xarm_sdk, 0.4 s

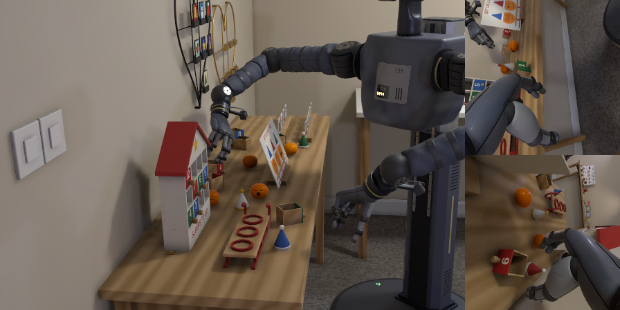R 528 -377 109, 53 -7 -85, 15 99 1, 71, tips 15 4 124, 24 90 125, 6 90 125, -10 40 66, -22 39 59. L 517 196 36, 40 -12 -91, 29 96 0, 72, tips 15 -3 124, 24 -90 126, 6 -90 126, -10 -40 66, -21 -39 59. Base. Camera 1548 1163 667, -55 -78 -29, -81 59 -4
right.set_servo_cartesian([528.2, -377.0, 108.6, 179.5, 32.0, 171.3])
right.set_gripper_position(631)
right.move_thumb(14.8, 3.7, 124.5)
right.move_index(23.9, 89.9, 125.3)
right.move_middle(6.3, 89.9, 125.3)
right.move_ring(-10.1, 40.3, 65.8)
right.move_little(-21.6, 38.8, 59.3)
left.set_servo_cartesian([517.2, 196.1, 36.3, 179.7, 24.9, 163.2])
left.set_gripper_position(637)
left.move_thumb(14.9, -3.2, 124.5)
left.move_index(23.8, -90.0, 125.5)
left.move_middle(6.0, -90.3, 125.6)
left.move_ring(-9.7, -39.9, 66.0)
left.move_little(-21.0, -39.1, 59.4)
base.move(0.0, 0.0, 0.0)

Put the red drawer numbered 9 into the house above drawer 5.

right.set_servo_cartesian([525.5, -377.8, 94.5, 179.8, 38.9, 186.8])
right.set_gripper_position(630)
right.move_thumb(14.6, 4.0, 124.4)
right.move_index(23.9, 90.4, 125.3)
right.move_middle(6.4, 90.2, 125.3)
right.move_ring(-10.1, 40.2, 65.5)
right.move_little(-20.8, 38.9, 58.9)
left.set_gripper_position(641)
left.move_thumb(14.9, -3.3, 124.5)
left.move_index(23.7, -90.2, 125.5)
left.move_middle(5.9, -90.5, 125.6)
left.move_little(-21.6, -39.1, 59.6)
